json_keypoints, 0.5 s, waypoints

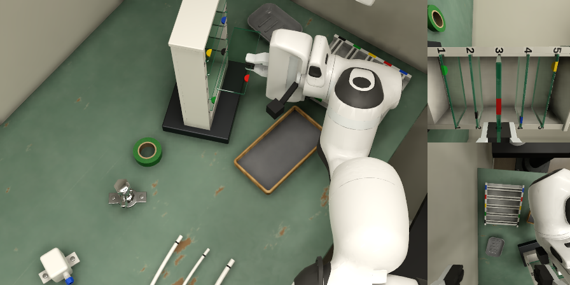R 440 -457 326, 0 0 -100, 0 100 0, 80. L 594 -265 187, 95 31 0, 0 0 100, 4. Camera 275 304 1170, 26 -35 -90, -84 -54 -4
{"right": {"points": [440.5, -457.2, 445.5, 440.5, -507.2, 325.5, 440.5, -407.2, 325.5]}, "left": {"points": [479.8, -302.6, 186.7, 593.8, -265.0, 198.3, 593.8, -265.0, 174.7]}}

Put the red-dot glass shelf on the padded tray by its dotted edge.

{"right": {"points": [440.3, -457.2, 445.6, 440.3, -507.2, 325.6, 440.3, -407.2, 325.6]}, "left": {"points": [440.8, -289.2, 202.0, 557.4, -262.9, 187.1, 553.2, -262.8, 167.5]}}
